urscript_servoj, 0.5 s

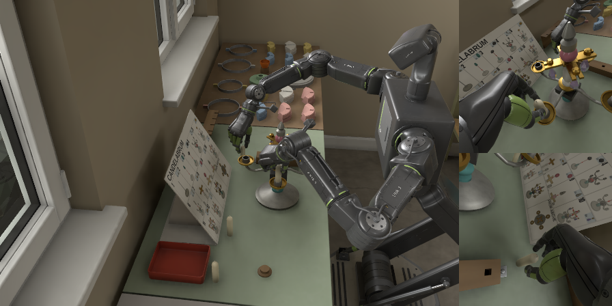R joints 93 36 -107 72 118 -43 -36, 593 -143 71, 0 0 -100, 50 86 0, 18, tips 15 24 125, 15 70 125, 6 43 74, -10 40 66, -21 39 60. L joints 70 61 -52 114 93 -71 26, 442 174 217, -17 -29 -94, -86 50 0, 7, tips 17 -31 124, 17 -60 125, 7 -45 63, -10 -43 56, -22 -41 51. Torso joints 331. Base. Camera 418 1376 1106, 12 -81 -57, -99 -14 -2
servoj([1.6225, 0.6263, -1.8757, 1.2649, 2.0666, -0.7552, -0.6231]) # right
rq_move(207) # right
set_thumb([0.015, 0.024, 0.125]) # right
set_index([0.015, 0.070, 0.125]) # right
set_middle([0.006, 0.043, 0.074]) # right
set_ring([-0.010, 0.040, 0.066]) # right
set_little([-0.021, 0.039, 0.060]) # right
servoj([1.2236, 1.0696, -0.9040, 1.9983, 1.6175, -1.2434, 0.4619]) # left
rq_move(238) # left
set_thumb([0.017, -0.031, 0.124]) # left
set_index([0.017, -0.060, 0.125]) # left
set_middle([0.007, -0.045, 0.063]) # left
set_ring([-0.010, -0.043, 0.056]) # left
set_little([-0.022, -0.041, 0.051]) # left
set_torso([0.331])
set_base([0.000, 0.000, 0.0000])

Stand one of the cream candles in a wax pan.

servoj([1.6193, 0.6258, -1.8759, 1.2654, 2.0648, -0.7520, -0.6228]) # right
rq_move(234) # right
set_thumb([0.015, 0.032, 0.125]) # right
set_index([0.015, 0.065, 0.125]) # right
set_middle([0.006, 0.044, 0.073]) # right
servoj([1.2214, 1.0700, -0.9048, 1.9989, 1.6158, -1.2414, 0.4616]) # left
rq_move(234) # left
set_thumb([0.017, -0.029, 0.124]) # left
set_index([0.017, -0.063, 0.125]) # left
